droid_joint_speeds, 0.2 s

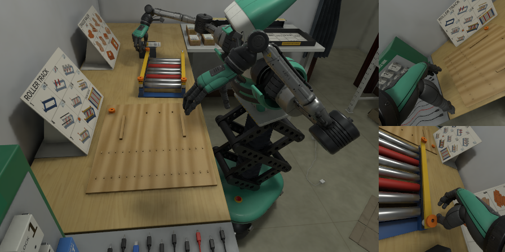R joints 120 84 -98 57 123 -83 -70, 488 -601 108, 1 -1 -100, 73 68 0, 21, tips 14 34 122, 24 70 126, 6 70 126, -10 40 66, -21 39 60. L joints 129 88 -69 118 99 -96 23, 419 344 302, 0 0 -100, -99 16 0, 96, tips 15 12 123, 21 -106 124, 4 -106 125, -13 -107 122, -28 -104 102. Torso joints 150. Base. Camera 654 914 710, -24 -75 -62, -96 28 4

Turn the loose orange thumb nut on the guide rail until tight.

[-0.01, -0.05, 0.01, -0.15, 0.01, -0.06, -0.08, 0.78, 0.003, -0.012, 0.002, 0.000, 0.000, 0.000, 0.000, 0.000, 0.000, 0.000, 0.000, 0.000, 0.000, 0.000, 0.000, 0.00, 0.00, 0.00, 0.00, 0.00, 0.00, 0.00, 0.00, 0.000, 0.000, 0.000, 0.000, 0.000, 0.000, 0.000, 0.000, 0.000, 0.000, 0.000, 0.000, 0.000, 0.000, 0.000, 0.000, 0.000, 0.000, 0.00]
